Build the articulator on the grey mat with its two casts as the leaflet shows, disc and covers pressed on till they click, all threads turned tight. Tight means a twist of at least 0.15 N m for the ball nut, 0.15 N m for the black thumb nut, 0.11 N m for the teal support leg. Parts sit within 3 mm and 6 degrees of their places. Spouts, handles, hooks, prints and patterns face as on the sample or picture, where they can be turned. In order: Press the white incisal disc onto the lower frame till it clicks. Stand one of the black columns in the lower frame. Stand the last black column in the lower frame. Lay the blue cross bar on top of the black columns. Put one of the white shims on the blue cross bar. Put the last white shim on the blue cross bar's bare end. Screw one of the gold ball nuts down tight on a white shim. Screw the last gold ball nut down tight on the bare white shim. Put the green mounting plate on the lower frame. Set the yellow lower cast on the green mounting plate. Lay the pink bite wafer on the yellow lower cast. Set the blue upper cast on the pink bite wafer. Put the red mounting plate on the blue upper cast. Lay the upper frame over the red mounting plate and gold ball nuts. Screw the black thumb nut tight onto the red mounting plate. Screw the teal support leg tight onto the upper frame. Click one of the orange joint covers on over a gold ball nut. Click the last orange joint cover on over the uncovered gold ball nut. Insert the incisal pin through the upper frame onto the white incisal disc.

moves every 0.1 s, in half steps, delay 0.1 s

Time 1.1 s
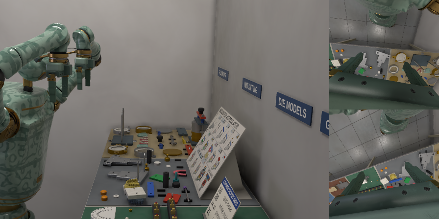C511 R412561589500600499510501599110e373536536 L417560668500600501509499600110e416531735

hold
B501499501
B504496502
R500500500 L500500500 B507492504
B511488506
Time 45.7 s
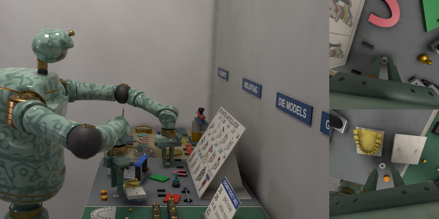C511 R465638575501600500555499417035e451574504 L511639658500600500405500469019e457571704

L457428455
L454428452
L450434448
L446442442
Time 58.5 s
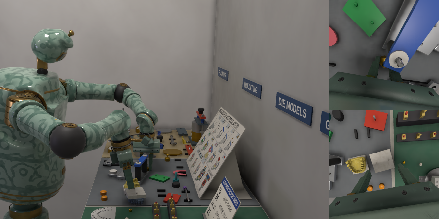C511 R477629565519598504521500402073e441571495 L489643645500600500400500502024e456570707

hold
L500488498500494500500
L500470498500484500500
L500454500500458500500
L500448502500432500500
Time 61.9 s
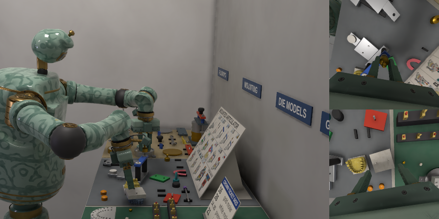C511 R477629565519598504521500402073e441571495 L487618633500600501595500530024e459576699

L500510496
L498510498
L498508500
L498510500
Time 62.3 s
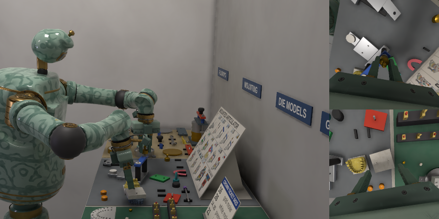C511 R477629565519598504521500402073e441571495 L487620633500600501595500530024e459577698

hold
L498498500
hold
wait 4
L498498498500508500500
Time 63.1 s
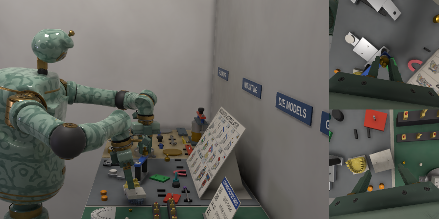C511 R477629565519598504521500402073e441571495 L487621633500600501595500530024e459578698

L498500498500544500500
L498502498500584500500
L498502498500602500500
L498502498500606500500
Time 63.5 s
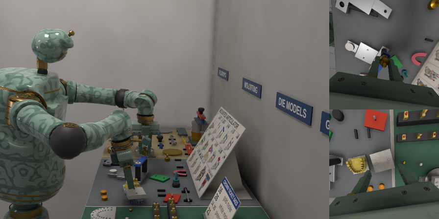C511 R477629565519598504521500402073e441571495 L487621633500600501600500498024e459575698

L500502498500606500500
L500502498500606500500
L500502498500608500500
L500502498500608500500
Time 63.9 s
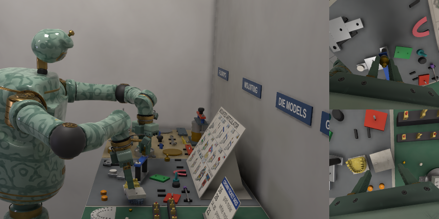C511 R477629565519598504521500402073e441571495 L487621633500600501569500428024e459569699

L500502498500606500500
L500500498500606500500
L500500498500606500500e502484494
L500500498502606500500
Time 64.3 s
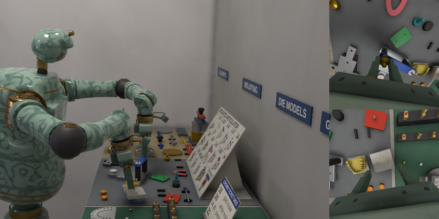C511 R477629565519598504521500402073e441571495 L487621633500600501496501400024e459563700

L498500496502606500500
L498500496502606500500
L498502496500608502500
L500502496500608502500
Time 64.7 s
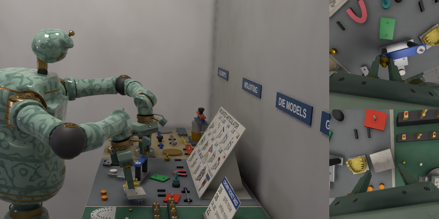C511 R477629565519598504521500402073e441571495 L487621633501600501426501433024e459559699

L498502496500606500500
L498500496500606500500
L498500496500606502500
L498500496500606500500
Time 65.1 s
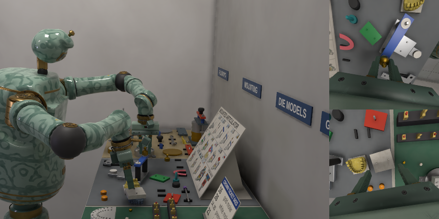C511 R477629565519598504521500402073e441571495 L487621633500600501400500507024e459555698

L498502496500606500500e500494496
L496500496500606502500
L496500496500606502500
L496500496500606502500
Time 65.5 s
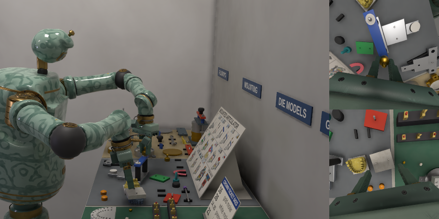C511 R477629565519598504521500402073e441571495 L487621633501600501435500576024e459552698

L496500496500606502500
L496502496502600502510
L496500496502562500500
L498498498500514500500
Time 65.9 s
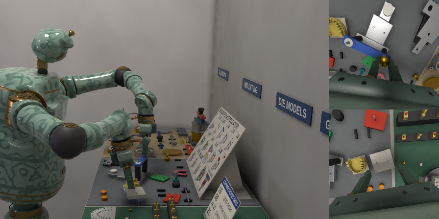C511 R477629565519598504521500402073e441571495 L487621633500600501507499600032e459549696

L500496500500458500500
L500498502500416500500
L498500500500398500500
L498500500500394500500
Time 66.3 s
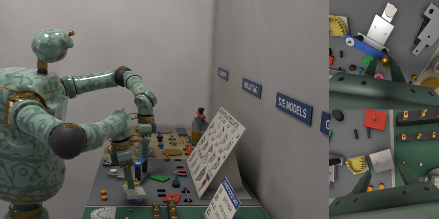C511 R477629565519598504521500402073e441571495 L487621632500600501484499599034e459550696

L500498500500394498500
L500498502500394498500
L498500500498394498500
L498500500498396498500e502522506
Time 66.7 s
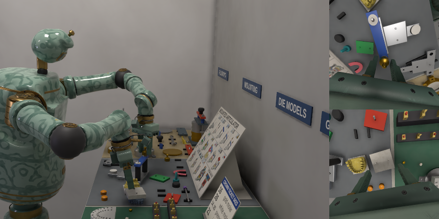C511 R477629565519598504521500402073e441571495 L487621633500600501418499557034e459552697

L498500500500396500500
L498500502500394500500
L500498500500394500500
L498500500500394500500
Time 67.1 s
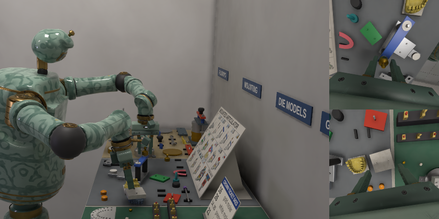C511 R477629565519598504521500402073e441571495 L487621633500600501402500482034e459557698

L498498500500394498500
L500500502500394498500
L500500500500394500500
L498500500500394500500
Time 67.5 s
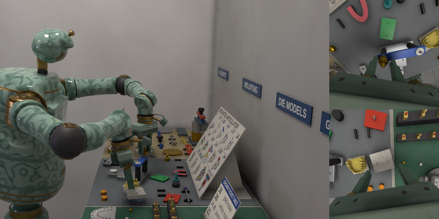C511 R477629565519598504521500402073e441571495 L487621633500600501445501417034e459560699

L498498500500394498500
L498498500500394498500
L500500500500394500500e500530498
L500500500500394500500
